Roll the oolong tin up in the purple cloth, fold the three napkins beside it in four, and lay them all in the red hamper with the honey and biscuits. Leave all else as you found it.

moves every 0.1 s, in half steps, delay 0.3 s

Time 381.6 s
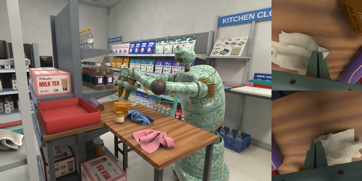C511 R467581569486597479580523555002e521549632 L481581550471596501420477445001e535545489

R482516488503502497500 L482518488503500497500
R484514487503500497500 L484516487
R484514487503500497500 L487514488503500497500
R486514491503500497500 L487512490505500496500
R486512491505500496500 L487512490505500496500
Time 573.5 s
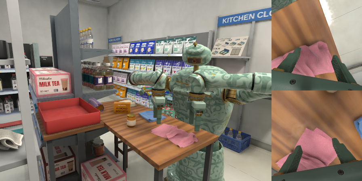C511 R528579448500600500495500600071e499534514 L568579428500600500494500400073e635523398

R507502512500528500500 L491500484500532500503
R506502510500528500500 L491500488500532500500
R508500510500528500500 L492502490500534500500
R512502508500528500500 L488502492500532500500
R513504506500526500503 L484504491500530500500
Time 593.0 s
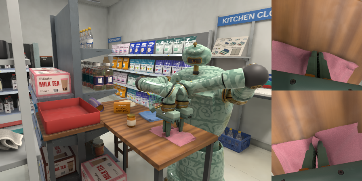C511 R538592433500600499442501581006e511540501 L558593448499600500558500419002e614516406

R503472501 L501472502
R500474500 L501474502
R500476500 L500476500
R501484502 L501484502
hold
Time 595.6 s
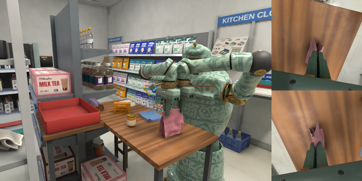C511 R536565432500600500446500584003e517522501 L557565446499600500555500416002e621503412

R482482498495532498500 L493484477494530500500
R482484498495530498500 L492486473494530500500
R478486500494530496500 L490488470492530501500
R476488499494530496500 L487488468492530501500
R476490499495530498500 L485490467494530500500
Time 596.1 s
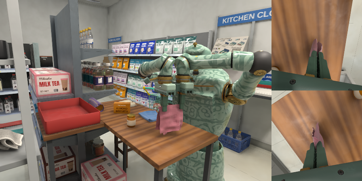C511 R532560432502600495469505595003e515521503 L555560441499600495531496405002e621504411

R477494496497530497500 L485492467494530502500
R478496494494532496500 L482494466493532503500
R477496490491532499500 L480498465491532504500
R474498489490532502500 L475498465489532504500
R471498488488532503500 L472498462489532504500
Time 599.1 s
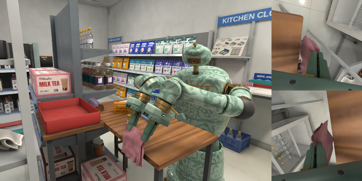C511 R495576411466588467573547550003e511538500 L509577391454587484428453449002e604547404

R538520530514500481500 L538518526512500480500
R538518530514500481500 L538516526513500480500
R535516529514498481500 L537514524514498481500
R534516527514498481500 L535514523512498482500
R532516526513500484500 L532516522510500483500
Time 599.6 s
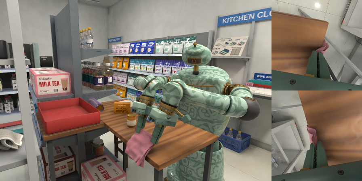C511 R506583419481596478579528555003e509539502 L520583399470595496421473445002e608547402

R531516524512500487500 L532514522511500485500
R531514524512500487500 L532514520509498486500
R530514522512500487500 L531514518509498486500
R526514522510498487500 L529512519509500486500
R523512521510498487500 L526510516508500488500
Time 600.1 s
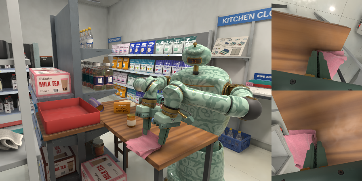C511 R514587424495599488582511557003e508541502 L528587404483598505419489443002e609547401

R517506515507500491500 L517506510505498491500
L508502503
hold
hold
R507504508494498511500 L508502503492500512500
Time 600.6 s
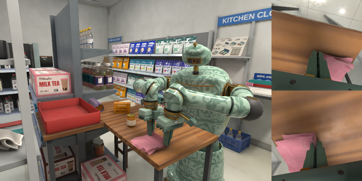C511 R519589428504600494582500557003e508543503 L533590408492599511418500442002e610547401

R513506510484498524500 L513504506484500524500
R513504510480498530500 L513502506479500528500
R508504510482500526510 L508500503481500527510
R505502507489500515506 L503498503488498518506
R505498502496498506500 L503498503495498509503
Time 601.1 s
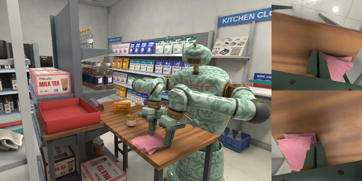C511 R520590428492599486581515557003e506543505 L535591409481598504419486443002e615549399

R503498503499498503506 L501496504497500503500
hold
hold
R503496501
R505492502 L503492503
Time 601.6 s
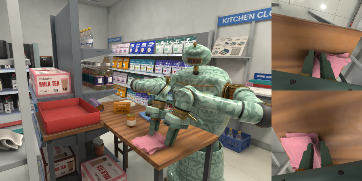C511 R521590429482596478579527556015e503544508 L535591409470595495422472445015e622551396

R507486506 L507486506
R510478509 L512478508
R513472510500500500503 L513472510500500500503
R513466510 L513466510
R510464509 L512464508
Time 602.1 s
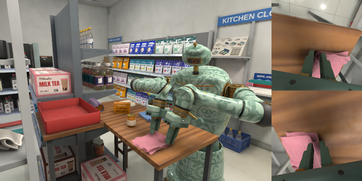C511 R522588430482596479579527556015e503542508 L537588410470595495422472444015e623550396

R508464510503500497500 L510464509503500497500
R507464512506500493505 L510462509505500491505
R503460514507500491500 L508460510506500489500
R500456517507500491503 L506456510509500490503
R499454520507500491500 L506454509509500490500
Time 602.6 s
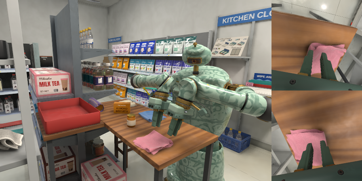C511 R525579433484597480579524556023e503536508 L539579412472596497421475444023e623543396

R497456519507502491500 L505454507507500491500
R498470512506502493500 L502470506
L501490504501500497500
hold
hold
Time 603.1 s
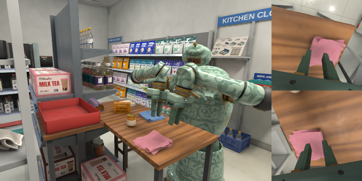C511 R524568437493599486581514557026e503530510 L541568414480598503419485443026e620535398

R501498502 B499500499
B491498493
B477495484
B463493474
L506492509 B454491469
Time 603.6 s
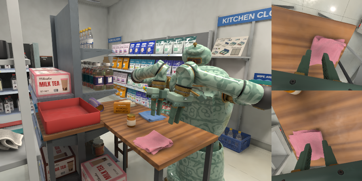C511 R524568438493599487582513556026e504529512 L540569415481598504419486443026e620535399

B452490469
B459492472
B473495480
B488498491
hold
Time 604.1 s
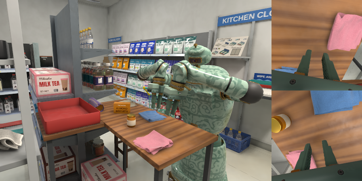C511 R528567466491599487587514548026e513529538 L542568442481598505414486452026e619535415

hold
hold
R501498508500498500500
R492498540503490501500
R482496574504480500500
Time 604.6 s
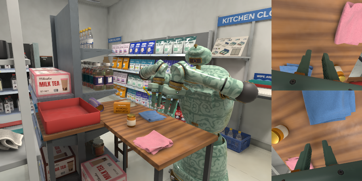C511 R529568472491599488588514546026e517529548 L542568448481598506412486454026e618535422

R476494591506476500500
R475494594507474502500
R476496591507474502500
R476496591507476502500
R473498590509476501500
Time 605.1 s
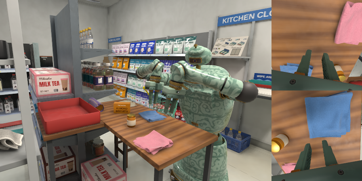C511 R524567490492599489578513561026e510529564 L542568448481598506412486454026e618535422

R475498588509474501500
R474500586509474501500
R474500586506476500500
R472498586506478498500
R470500587506478498500
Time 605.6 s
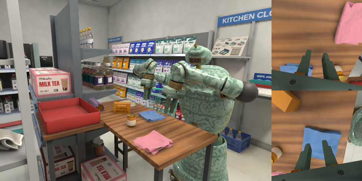C511 R518567511492599493564510576026e505528581 L542568448481598506412486454026e618535422

R469504585506478498500
R467506586505480496500
R468506588505480496500
R469508585505480496503
R471510578506480498500
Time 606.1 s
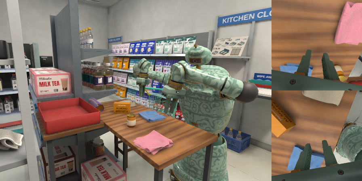C511 R509568536496600496545506589026e507529609 L542568448481598506412486454026e618535422

R471512574506480498500
R474512564506480498500
R477514556505480496500
R481516549504484499500
R484520541500488500500
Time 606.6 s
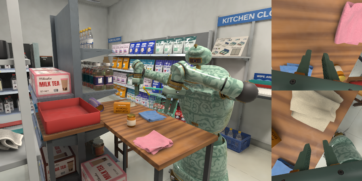C511 R502571555499600498529502596029e511532624 L542568448481598506412486454026e618535422

R486526536500490500500
R487532531501492502500
R489536526501492502500
R493536520500492500500
R496522512
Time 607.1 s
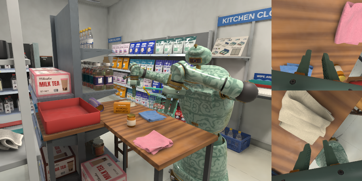C511 R497577566500600499516501599029e516537634 L542568448481598506412486454026e618535422

R500506504500498500500
hold
hold
R497508503
R493518505
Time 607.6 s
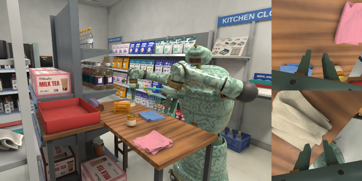C511 R495583570500600500512500599029e518540638 L542568448481598506412486454026e618535422

R493522505
R495520504
R499520503
R500518500
R502516499
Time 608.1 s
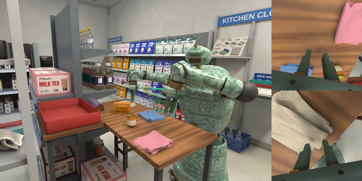C511 R494587571500600500512500599029e519541638 L542568448481598506412486454026e618535422

R503514501
R503512501
R500510500
R500506500
hold
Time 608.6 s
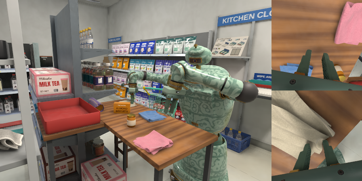C511 R494592571500600500512500599029e519543638 L542568448481598506412486454026e618535422

hold
R503504501500500500496 L500500500
hold
hold
hold
R501504502500500500497
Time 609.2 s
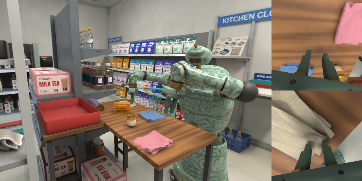C511 R494592571499600500512500599025e519543639 L542568447481598506412486454026e618535422

hold
R500504500499500498497
hold
R501504502500500500497
hold
hold
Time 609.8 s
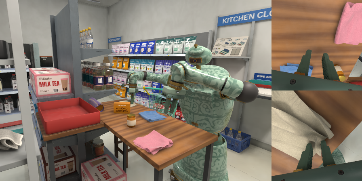C511 R493592571500600500512500599020e519543639 L542568448481598506412486454026e618535422

hold
R502504499499500498495
hold
hold
R501504502
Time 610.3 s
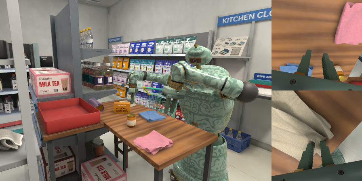C511 R493592571499600500512501599013e519543639 L542568447481598506412486454026e618535422

R501504502502500499495
hold
R502504499500500500500
hold
R501504502500500500495
hold
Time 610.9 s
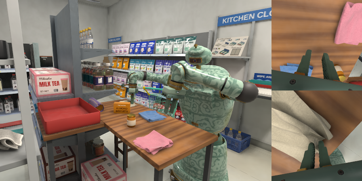C511 R493592571500600500512500599010e519543638 L542568447481598506412486454026e618535422

R503504501499500498495
R503504501499500498495
hold
hold
hold
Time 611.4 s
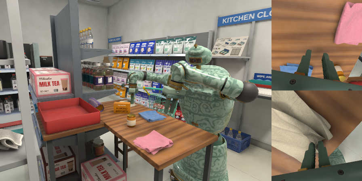C511 R494592571500600499512501599008e519543639 L542568447481598506412486454026e618535422

hold
R500494500
R502486499
R502478499
R504474499
R503470497
R504470494
R506468493
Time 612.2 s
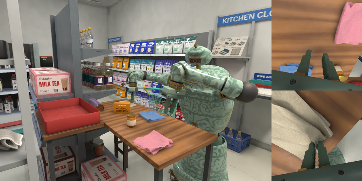C511 R494589571500600499512501599008e519543638 L542568447481598506412486454026e618535422

R506468493
R505478496
hold
hold
hold
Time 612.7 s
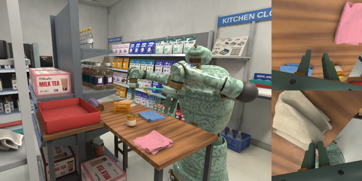C511 R495581569500600499512501599008e518540637 L542568447481598506412486454026e618535422

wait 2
R504470499498496505500 L519492488496502495500
R507440497496490510500e503478501 L535486475494502490500
R511428496494488511500e505472502 L544484470493502488500e512486497
R509430494494490511500 L542486470492502486500e520480496
R508434493495490509500 L539490469492502486500
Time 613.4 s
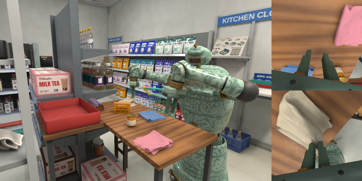C511 R496575569497600498509503600008e518538637 L545567445485599504412488455026e620533421

R509430494496488510500 L540488471491504488500
R511428496494486513500 L541488473494512491500
R509428494493486514500 L539490474500518494500
R508428493493486516500 L536492473502522495500
R508428493493486516500 L536494473500524496500
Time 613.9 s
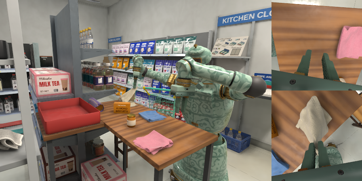C511 R498556567487599491497509600008e519532636 L556564437495600497408494460026e627529420

R510428494495486515500 L537494474500524496500
R510430494495486515500 L535494475501524497500
R510432492493486516500 L532494477501522497500
R512434491493486516500 L531494479500522496500
R512436491495488515500 L527494481501520497500
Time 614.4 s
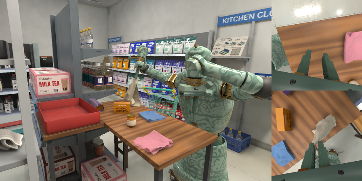C511 R500537565475595483482513598008e520524634 L565562429498600499402498481026e635530417

R513436490498488516500 L523496482502518499500
R513436490496490517500 L521496483500518500500e523498497
R516438491495490515500 L521496483499518498500e519494499
R516440491497490514500e502476482 L520494486499516498500e519496499
R516446487497490514500 L518496486500516500500e521500498
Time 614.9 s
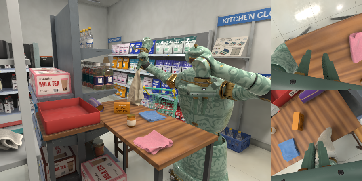C511 R503519562464590475469514594008e522516632 L572561424499600500400499500026e641531416

R516458481497490514500 L516498487500518500500e519498499
R519466477495490515500 L516498487500518500500e517496500
R521478472497492510500 L516498487500514500500e517498500
R522486463501494504500 L516498487500512500500e517498500
R528490450503496501500 L516500487500512500500e517498500
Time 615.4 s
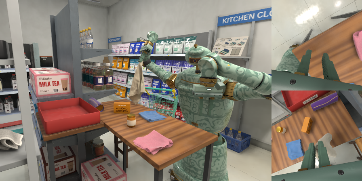C511 R508506558455584469459512590008e523510627 L577561420500600500401500516026e646530416

R533490442501496502500 L516500487500512500500
R535492432501496502500 L516498487500510500500
R540492426501496502500 L517498489500510500500
R544492420501496502500 L515500490500512500500
R547494417501494502500 L513500490500512500500
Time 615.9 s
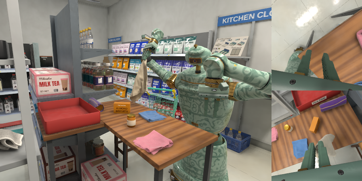C511 R515503544454583468455509589009e522503615 L581561416500600500404500527026e650530416

R548494416501494502500 L512498491500512500500e513494501
R549496418501496502500 L512498493500512500503e512492502
R550496420501496502500 L509498494498512501500
R551498424501496502500 L505500496500510500500
R551500428500498500500 L502500499500506500500
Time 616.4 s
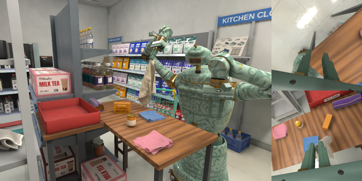C511 R527502522454583468452507587009e524494594 L584561413500600500407500537029e653530416

R551500433499500498500
R551498434499502496500
R553498432
R554500431497502499500e540496426
R554500431497504499500e542500427
